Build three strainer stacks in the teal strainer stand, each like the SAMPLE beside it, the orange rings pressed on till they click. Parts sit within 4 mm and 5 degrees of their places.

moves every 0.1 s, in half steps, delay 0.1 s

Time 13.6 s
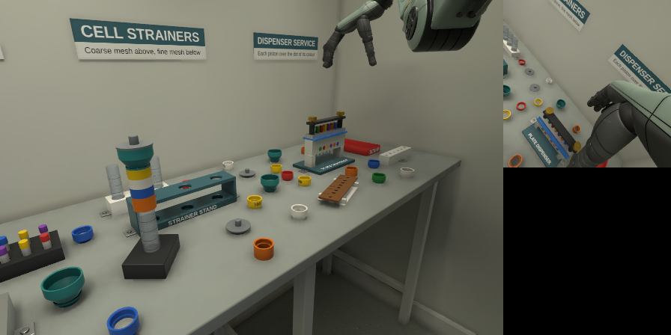C519 R576496477500600500417500555115t519487648i527625649m505626650r484626645e588482392

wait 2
Ri501500500m501500500r500488501
Ri502500500m502500500r500451492
Ri503500500m502500500r502429465
Rm502500500r503438437
Rr503470443
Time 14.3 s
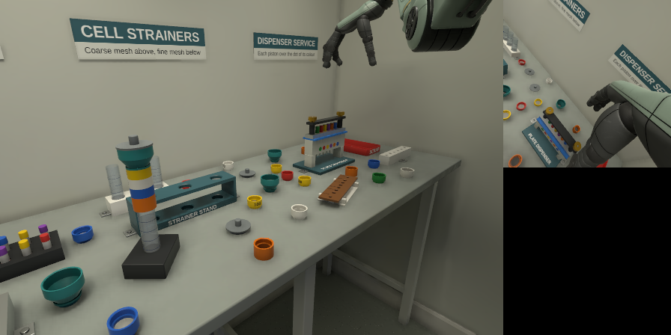C519 R576496477500600500417500555115t519487648i530625649m507626650r484564626e588482392

hold
Rr500500491
Ri500499500r500500498
R488498493t500504501i500494501m500496500
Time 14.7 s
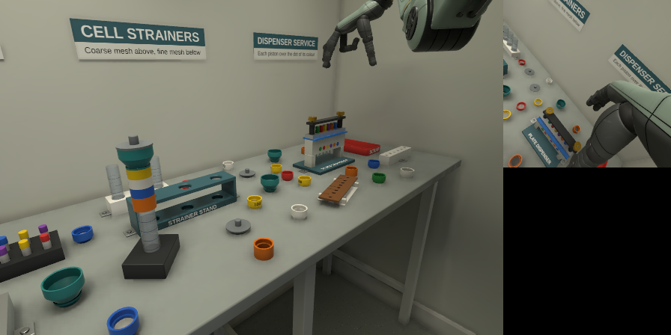C519 R576496477500600500417500555115t519487647i530625649m508626650r486548581e588482392

R470494484t500507501i500491501m500493500
R444496474t500510501i500489500m500490500
R420504465500502500500t500510500i500489500m500489500
R409514461t500511500i501489500m500489500
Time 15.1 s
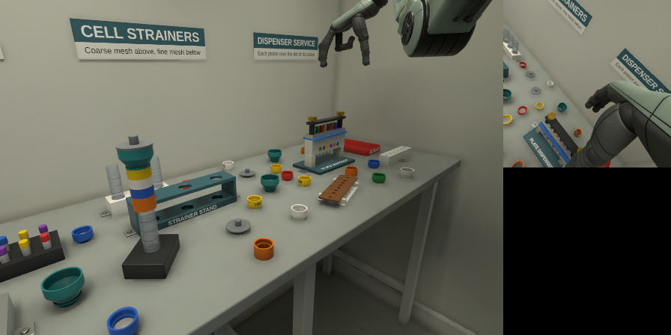C519 R569495474500600500417500555104t520494649i530615650m508619650r486548580e584485391

R404518460500502500500t500511500i501490500m500489500
R406520461t500511500i500489500m500489500
R406522464499502502500t500511500i500489500m500489500
R405524466499504502500t500511500i500495500m500489500
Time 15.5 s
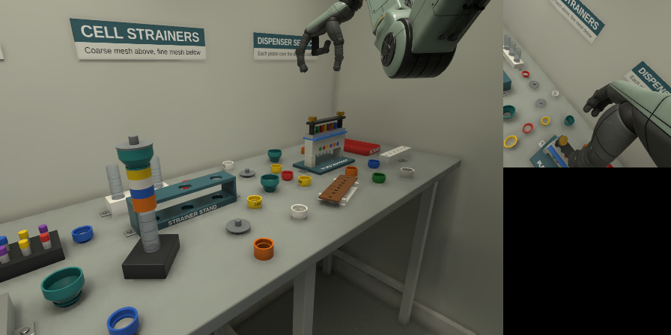C519 R548499465500600501418500557077t520507649i531602650m508605650r486548580e573495384

R403526464t500503500i500496500m500495500
R403526464500502500500t500503500m500496500
R405526466t500499500i500499500m500499500
R406528467500502500500t500512499i499494499m500493499r500500498
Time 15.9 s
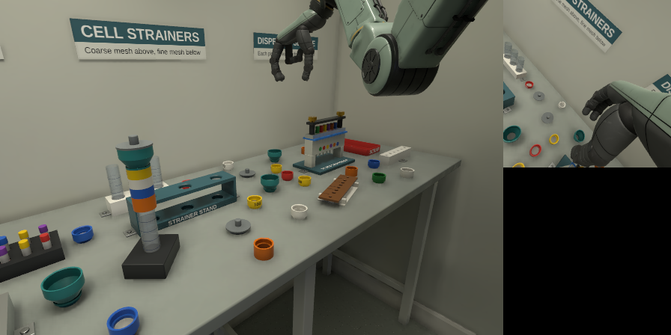C519 R524506456500600500419500559061t520515649i531595650m508596650r486548580e559502375

R406528467499504502500t500501500i500499500m500499500r500500499
R405528466t500505500i500498500m500498500
R405528466502502501500t500496500i500503500m500503500r500500501
R405530466t500498500i500502500
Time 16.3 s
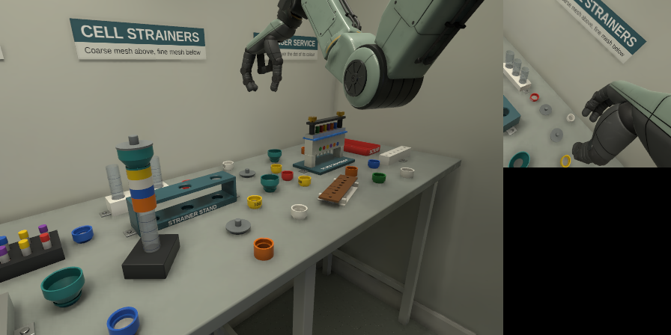C519 R503512448500600500420500561053t520520649i531593650m508593650r486548579e550506368

R406530467500502500500
R406530467
R406530467502502501500
R408532465
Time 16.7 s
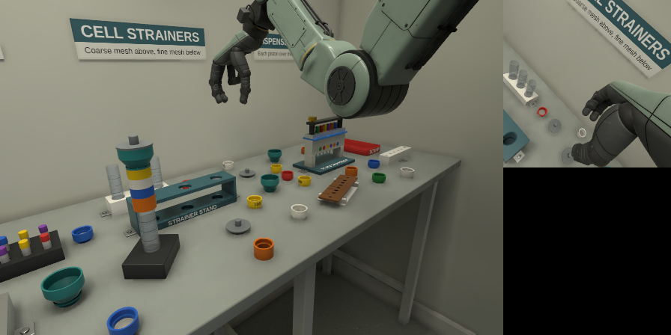C519 R484518442501600500421501562057t520518649i530594650m508595649r486548580e543507363

R407532463
R407532463499502502500
R409530464
R409532464502502501500
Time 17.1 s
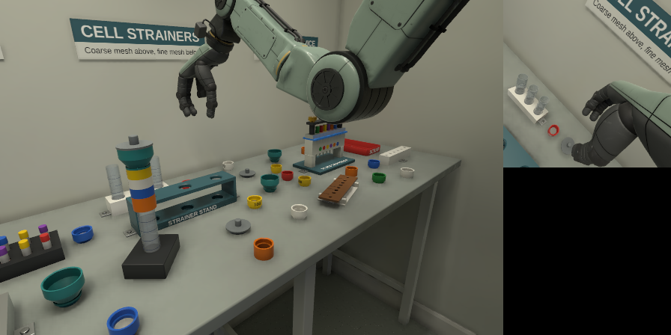C519 R463525434501600499422501563057t520518649i530594650m508595649r486549580e534508357

R409534464
R411536461
R413536459
R415540459
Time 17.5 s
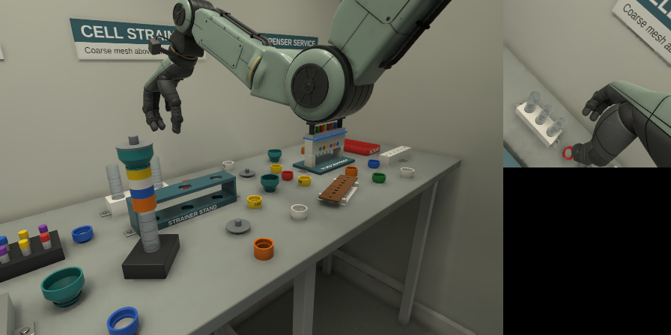C519 R443533425501600500423501564057t520518649i530594650m508595649r486549580e526506353

R421546461
R441546469502502501500
R466542481
R486528492
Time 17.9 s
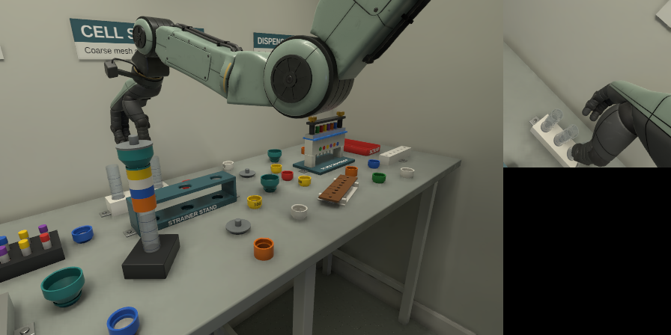C519 R425544416501600500423501564057t520518649i530594650m508595649r486549580e518504349

R497512498
hold
R502500501499500502500
hold
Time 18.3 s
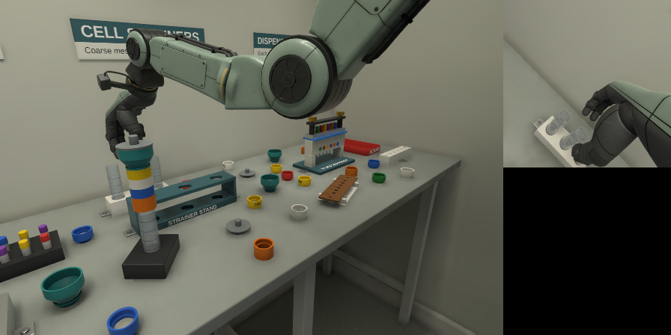C519 R424547415500600500423500564057t520518649i530594650m508595649r486549580e518504348

Rt500501500
R503502502t500504500i500496500m500497500
R508508503t500508500i500493500m500493500
R508512503t500510500i500490500m500490500
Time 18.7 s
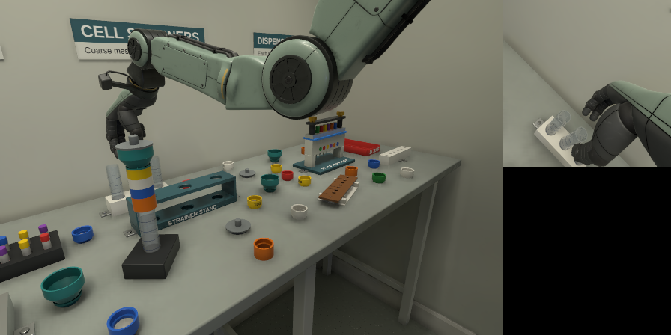C519 R424547415500600500423500564056t520519649i530594650m508594649r486549580e518504349

R504514501t500511500i500489500m500489500
R500516500t500510500i500489500m500489500
R498518499t500509500i500489500m500489500
R500518500t500508500i500495500m500496500
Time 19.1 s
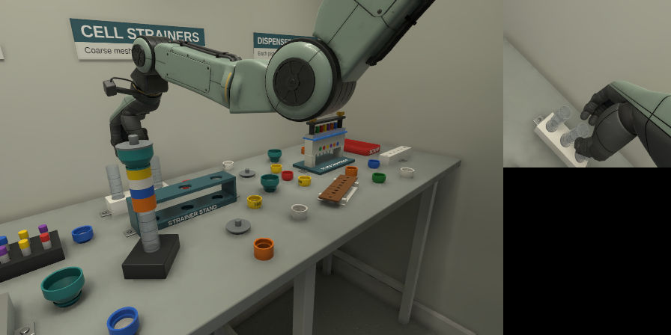C519 R425550416500600500423500564031t520531649i531581650m508582650r486549580e519505348

R501522498t500503500i500496500m500496500
R501518498t500502499i500498499m500500499
Rt501507497i499495498m500496498r500500497
Rt501512496i499494498m500496498r500500496
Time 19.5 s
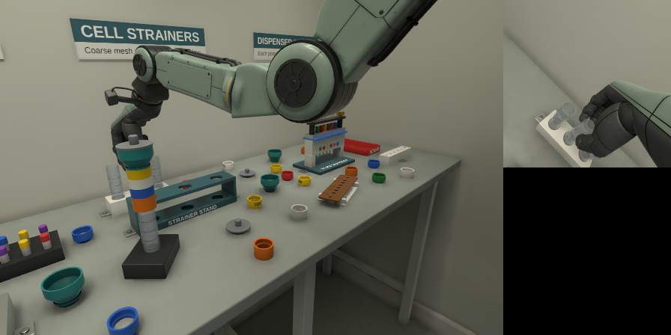C519 R425554416500600500423500564022t519535649i531576650m508576650r486549580e520505348

hold
Ri499493498m500496499r500500497
Rr500500497
Rt501508498i499494498m500497499r500500497
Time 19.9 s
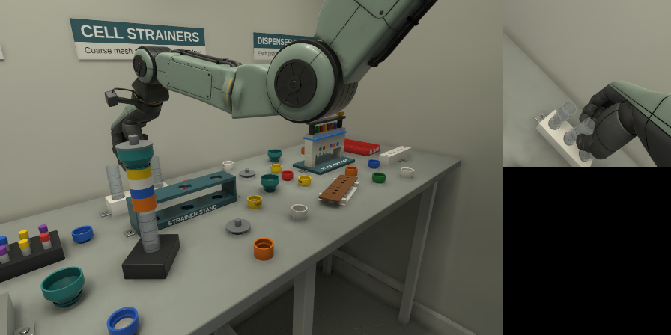C519 R425554416500600500423500564020t519536648i531576650m508575649r486549575e520505348

R500492500r500501497
R500478500i499494499r500501497
R499458502t502508498r500501497
R500440500
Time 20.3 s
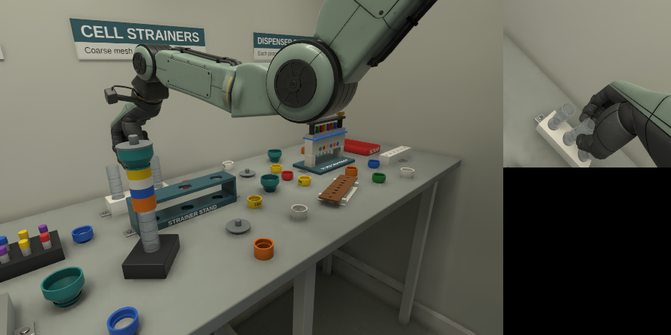C519 R425552416500600500423500564020t519536648i531576650m508575649r486549572e520505348

R506430492r500501497
R516428480500502500500t501509498m500497499
R530438462500504500500t501511498i499493498m500496499r500501498
R543458445498506499500t501512497i499492498m500495499r500501499
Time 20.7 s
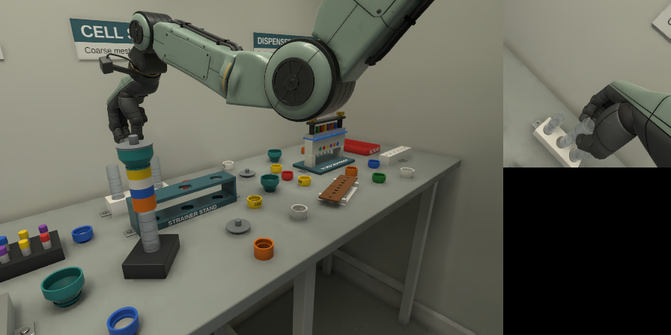C519 R428536413499600500424499565020t520536648i531576650m508575649r486551568e520506346

R550474433500508497500t502513497
R551484428500510497500t502514496i499491497m500494498
R544496428498510499500
R535508430498510499500
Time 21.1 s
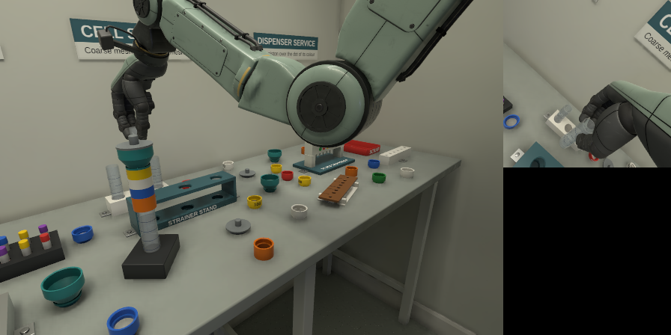C519 R439530398499600501429499570019t520536648i531575650m508575649r486551567e528514336

R522518446498508499500
R509524469498506499500
R503522487
Rt502509498i498494499m500496499
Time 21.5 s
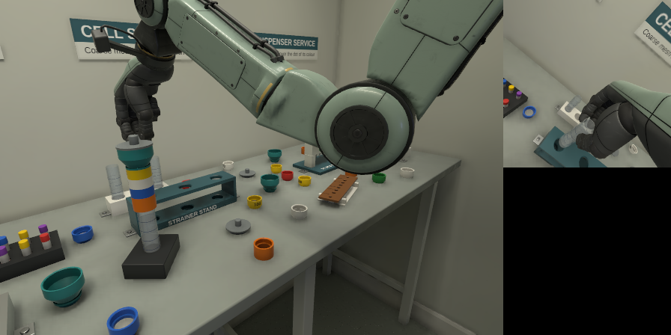C519 R443534388499600500433499574019t520536648i531575650m508574649r486551567e533517331

hold
hold
R500502500i499493498
R500510500
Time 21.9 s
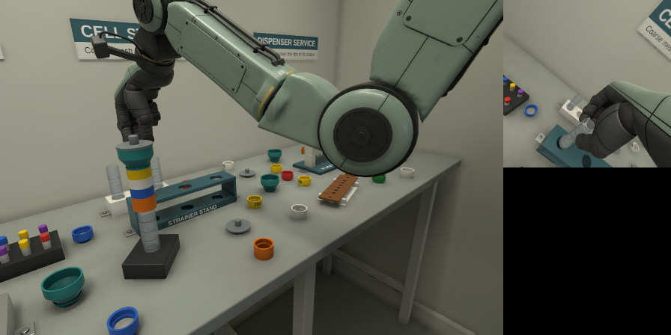C519 R443535388499600500433500574020t520536648i531576650m508574650r486551567e533517331

R501522498503500502500
R501534498
R501542498
R500552500
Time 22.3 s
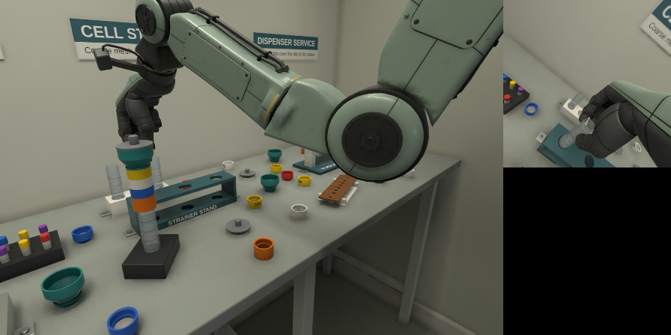C519 R443539388499600501433498574020t520535648i531575650m508574650r486551567e535519329

R500560500
R500548500t501511498i499493498
R500530500t501513497i499492498m500496498
R500520500t501511498i499493498
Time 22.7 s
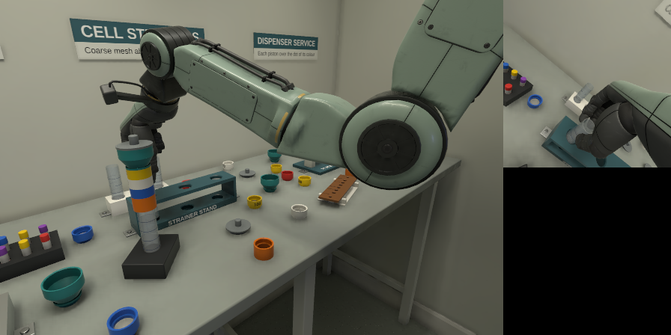C519 R443552388499600501433498574020t520535649i531575650m508574650r486551567e539520327

R500516500m500497499
Rt501511497
hold
R502502501t501513497
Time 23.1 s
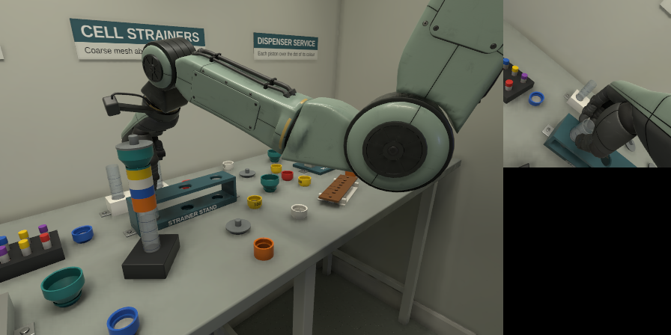C519 R443554388498600501433498574020t520535649i531574650m508574649r486551567e539521327

Rt501514496i498493497m500496498
Rt501511497i499494498m500497499
Rt500504499i500498499m500499499
R499500502t500499500i500500501m500501500
R500498500t500499500i500501500
R500496500t500499500m500501500
R500492500t500499500i500501500m500501500
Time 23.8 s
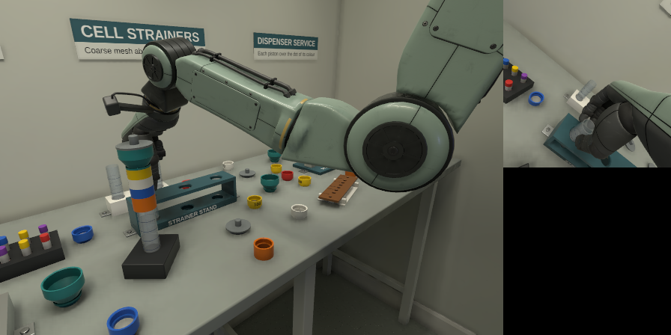C519 R443554388498600501433498574023t520533649i531576651m508575649r486551567e540521327

R500484500t500497500i500503500m500504500
R500468500t500493500i500508500m500508500r500499503
R496454502t500491500i500510500m500510501r500497507
R479450514500496497500i500509500m500509501r500497508
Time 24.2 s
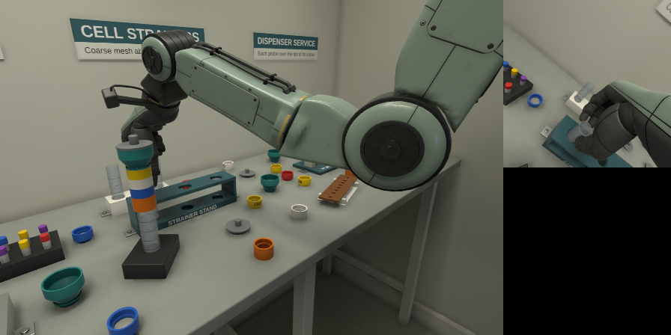C519 R443549388498600502433498574033t520529649i531581650m508581649r486551569e538520328

R461454527498494496500m500506500r500498508
R443466539497492498500t500499500m500503500r500500505
R434478545498490499500r500500504
R432490548500492500500
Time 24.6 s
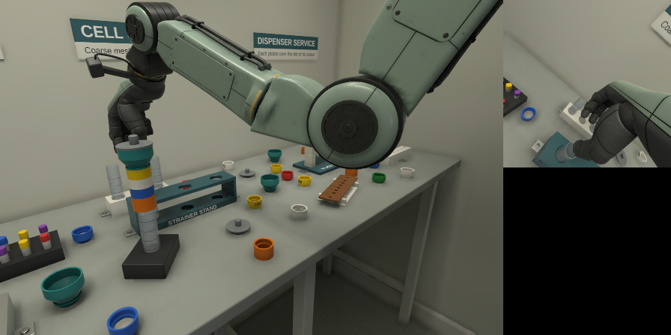C519 R433540394500600500429500570045t520524649i531588650m508588650r486548578e525512337

R433502549502492501500
R440514547500492503500
R448524543500494503500
R466528530
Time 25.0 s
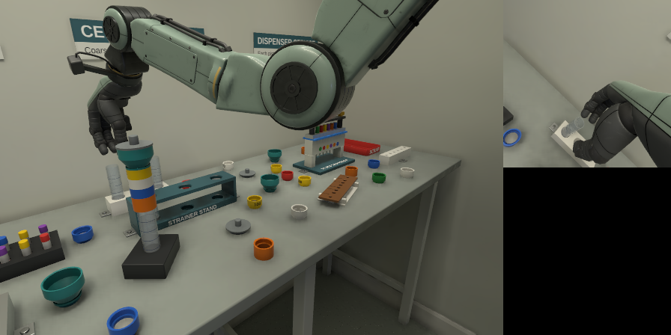C519 R419541405501600500425501566045t520524649i531588650m508588650r486548580e514503345

R485526516
R496516505502500501500
R500506500
hold
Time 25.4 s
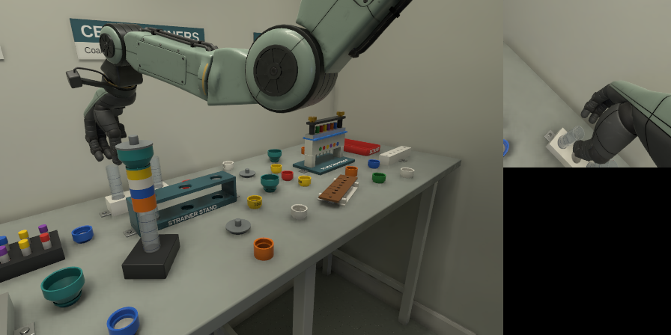C519 R415545408501600500424501565045t520524649i531588650m508588650r486548580e513501346

hold
R501518498t500502500i499497500m500498500
R501536498t500506500i499494500m500495500
R501540498t500509500i500491500m500491500
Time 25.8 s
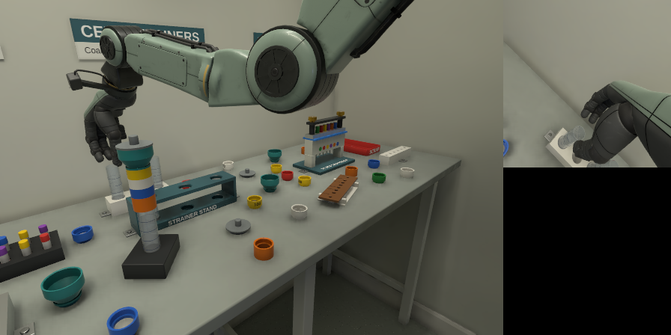C519 R415547408500600500424500565045t520524649i531588650m508588650r486548580e513502346

R500530500t500511500i500489500m500489500
R500518500t500510500i500494500m500493500
Rt500504500i500494500m500495500
Rt500501499i500498499m500499499
